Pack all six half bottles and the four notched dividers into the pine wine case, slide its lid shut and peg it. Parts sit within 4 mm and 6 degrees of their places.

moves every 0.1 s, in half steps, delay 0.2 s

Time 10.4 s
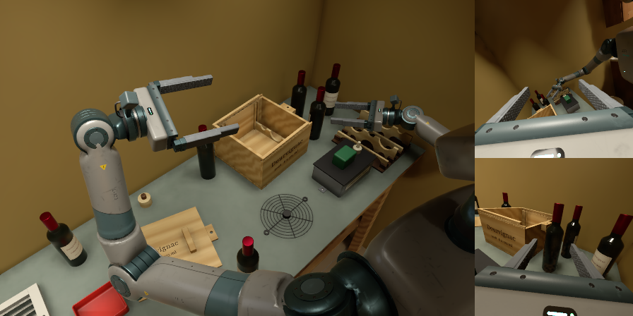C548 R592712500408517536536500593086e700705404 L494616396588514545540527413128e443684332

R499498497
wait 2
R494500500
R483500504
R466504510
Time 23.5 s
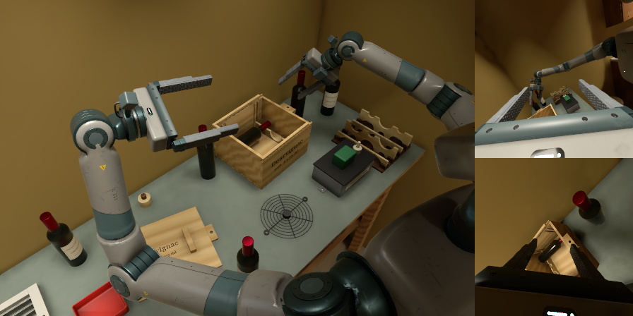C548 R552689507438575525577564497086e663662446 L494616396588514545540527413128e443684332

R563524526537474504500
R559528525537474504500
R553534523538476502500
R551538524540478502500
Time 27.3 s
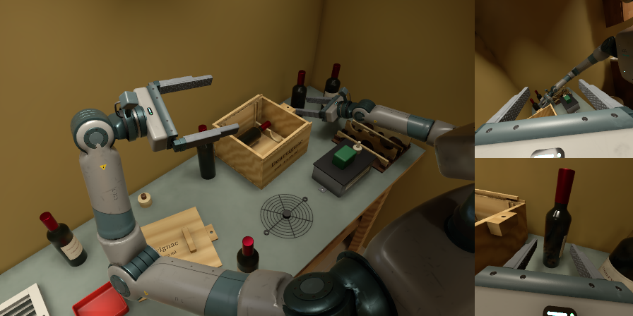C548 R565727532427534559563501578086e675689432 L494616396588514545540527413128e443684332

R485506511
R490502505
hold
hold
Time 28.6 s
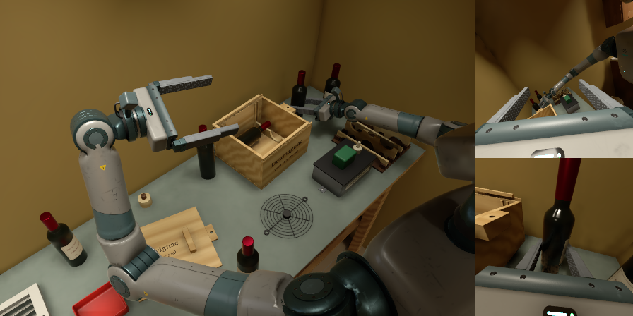C548 R562729535427534559563500578059e669688435 L494616396588514545540527413128e443684332

hold
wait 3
R501490498
R501482498
R501464496496500500500e503484508
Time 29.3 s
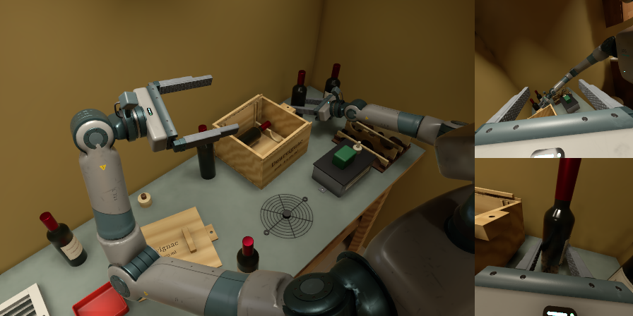C548 R562729535427534559563500578059e669687435 L494616396588514545540527413128e443684332

R504442495491502501500e509474510
R507422492483502500500
R509414487473504498500
R510412485465506497500
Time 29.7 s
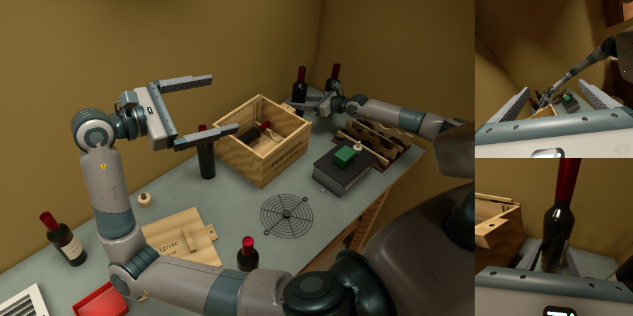C548 R563721535428539557564506577059e671684436 L494616396588514545540527413128e443684332

R512416481459508495500
R510420478457510494500
R507422475457510494500
R506426472457514494500
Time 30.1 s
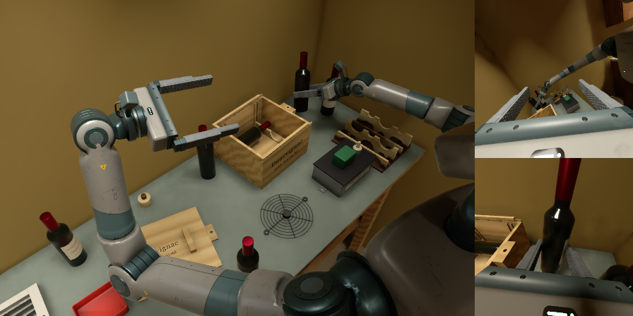C548 R564708532432555549568522570059e673673440 L494616396588514545540527413128e443684332

R504430467457516494500
R501436464460518493500
R496442460460518493500
R493446457461520491500
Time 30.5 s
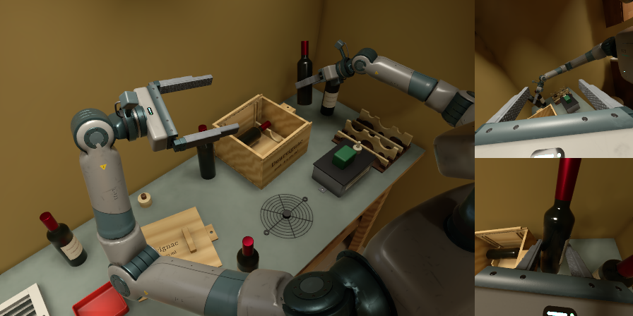C548 R565698528438567540574534558059e670663443 L494616396588514545540527413128e443684332

R490450453461522491500
R488454453461524489500
R486460447463526490500
R482464446464526488500
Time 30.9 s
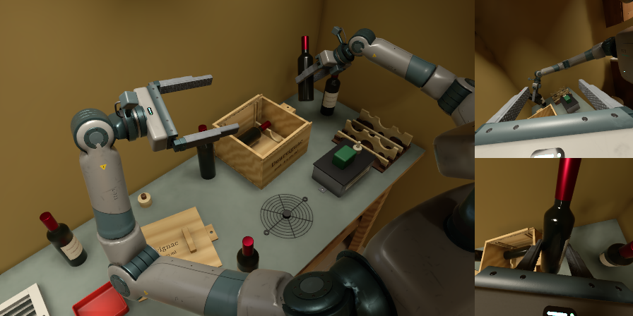C548 R564691521447579530582541539059e664655446 L494616396588514545540527413128e443684332

R479470443466526487500
R476476439466528487500
R475480437467530485500
R473482436467530485500
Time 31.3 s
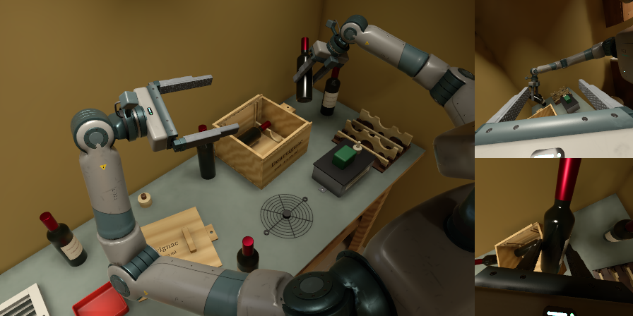C548 R560686511458589519591540513059e656648449 L494616396588514545540527413128e443684332

R471486435467530485500
R468490432467530485500
R466496431470530484500
R465498431470530484500
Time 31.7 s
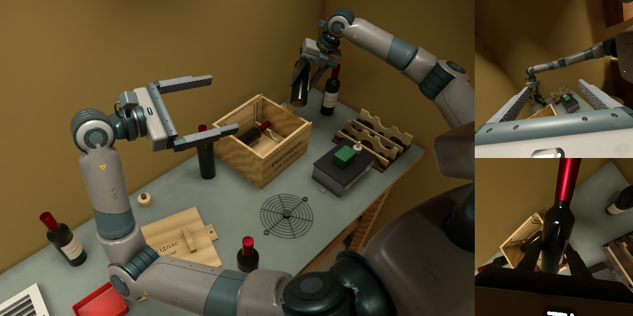C548 R555685500469595506594532488059e646644450 L494616396588514545540527413128e443684332

R462500432472530483500
R462504432470532482500
R460508431472532483500
R458510430472532485500
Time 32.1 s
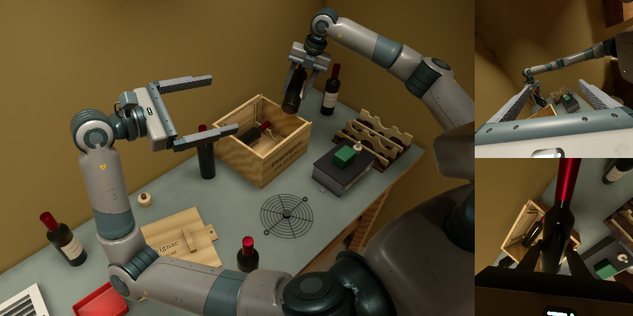C548 R549686490478597496593520469059e635642450 L494616396588514545540527413128e443684332

R456512430472532485500
R456516430472530483500
R455518429472530483500
R452522430470532482500
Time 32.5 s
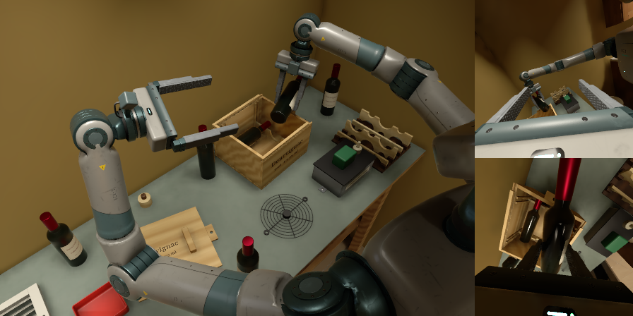C548 R540689477486597481585502448059e624643449 L494616396588514545540527413128e443684332

R449522431472532485500
R454522437473530485500
R459520446477526487500
R471514459483518489500
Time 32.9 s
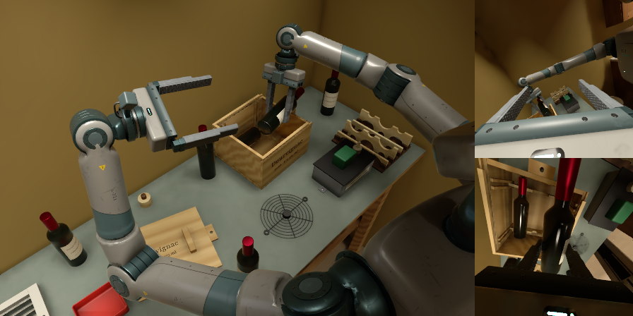C548 R532694467490594468575486435059e612646447 L493616396588514545540527413128e443684332

R481508471490512494500
R491502484494506498500
hold
R503494497
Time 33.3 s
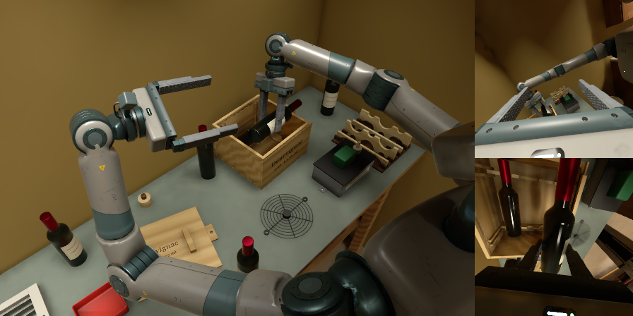C548 R527696461491592461568477430059e607648445 L493616396588514545540527413128e443684332

hold
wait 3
R505494498
R507494498
hold
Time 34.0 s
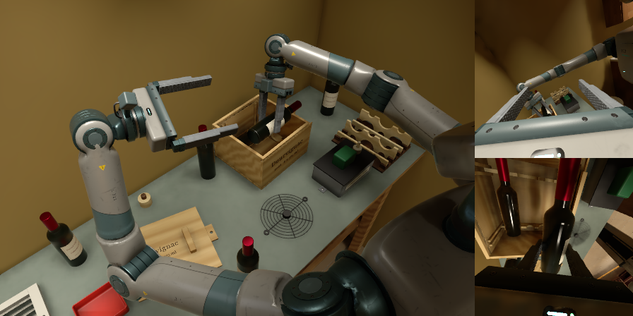C548 R527696461491592461568477430059e607648445 L493616396588514545540527413128e443684332

hold
hold
R504500500
R504510500
R504530500
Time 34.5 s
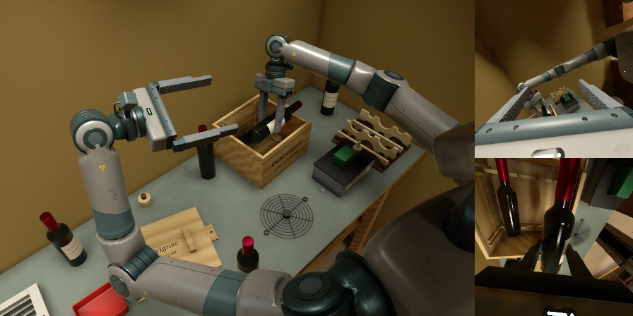C548 R527696461491591461568477430059e607648445 L494616396588514545540527413128e443684332

R504550500
R504572500
R504586500
R503594499
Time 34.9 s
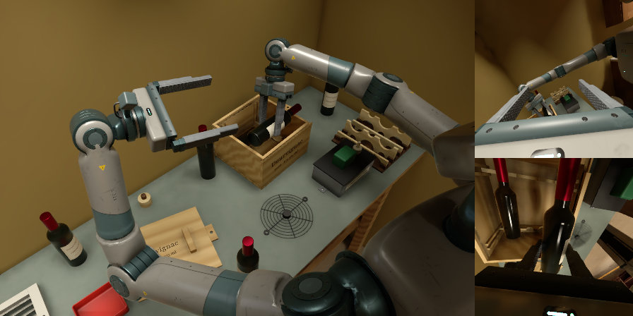C548 R528705462491592461568477430059e607652444 L493616396588514545540527413128e443684332

R503598499
R503596497
R503594497
R505582498
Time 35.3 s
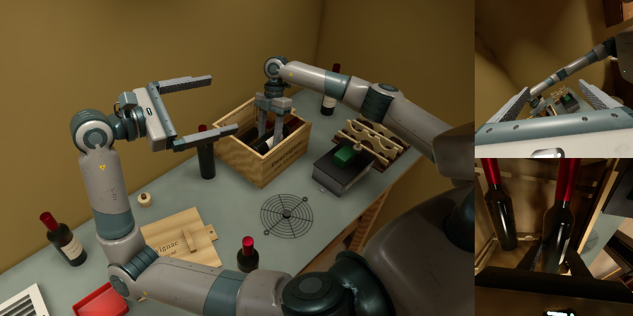C548 R527722462491591460568477430059e607661443 L493616396588514545540527413128e443684332

R505572498
R503554499
R503536499
R503520499
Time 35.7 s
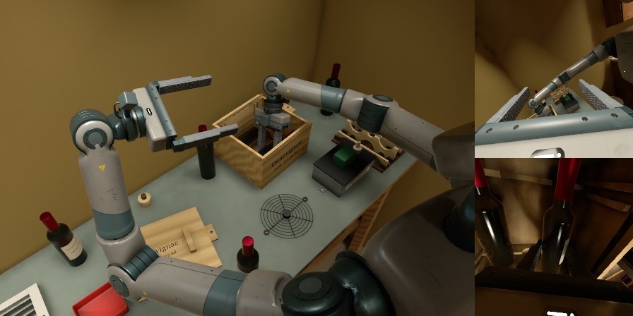C548 R528736462491591460568477430059e605668441 L494616396588514545540527413128e443684332

R505510498
hold
hold
hold
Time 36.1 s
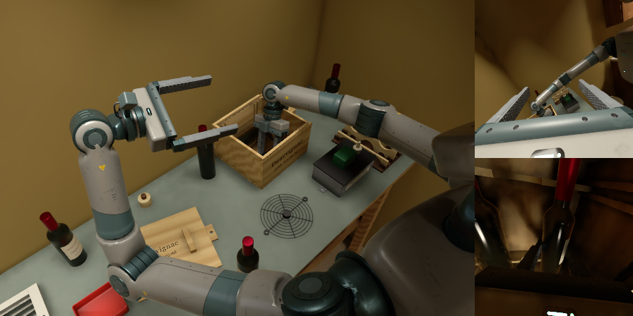C548 R527740462491591461568477430059e605670440 L493616396588514545540527413128e443684332

R503498497500500500510
R503496497500500500505
R503492499
R503486499
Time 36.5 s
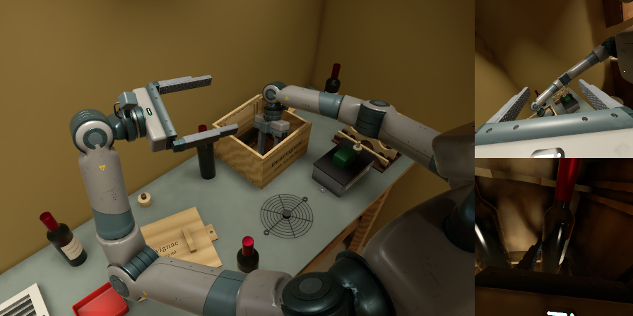C548 R527740462491592461568477430065e604670440 L494616396588514545540527413128e443684332

R501474503
R499460504
R499438504
R497420503
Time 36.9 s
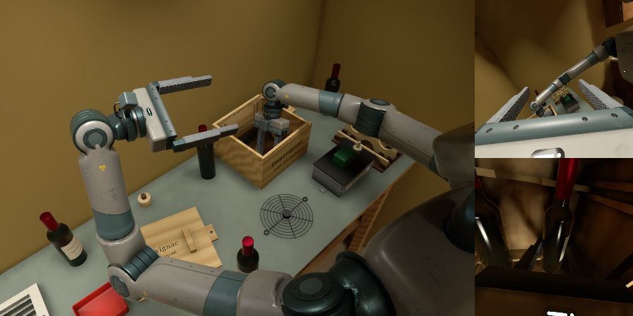C548 R527736462491592461568477430064e604668440 L494616396588514545540527413128e443684332

R499398502
R500384500
R503380497501498503500
R506384496500496504500
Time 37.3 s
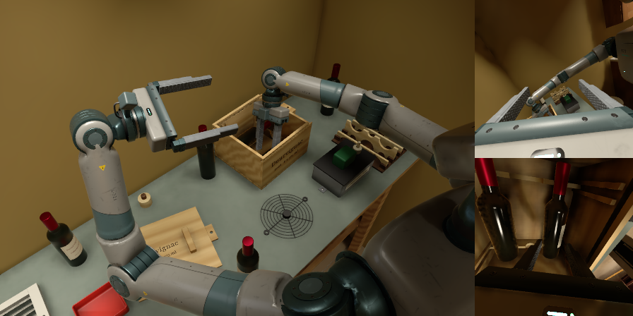C548 R526721463491592461568477430064e604660442 L494616396588514545540527413128e443684332

R508398490502490511500
R507414488504484517500
R511436483506478524500
R510452480507472531500
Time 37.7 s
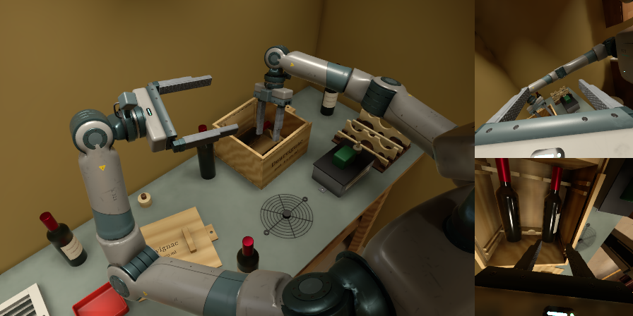C548 R527702462487592462573483434064e609652445 L493616396588514545540527413128e443684332

R511464476509470533500
R510470474510470534500
R510472474510470534500
R510476474512470535500
